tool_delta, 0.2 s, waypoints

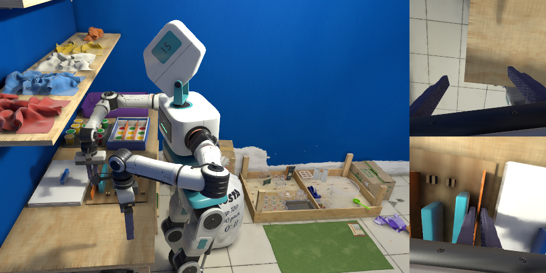R -481 914 1195, 1 100 0, -99 1 -13, 12. L -237 794 822, 0 100 0, -37 0 93, 128. Base. Camera 956, 2 47 88, 100 -5 0

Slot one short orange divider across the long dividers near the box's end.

R500500500499500501488 L500500500 B500500500
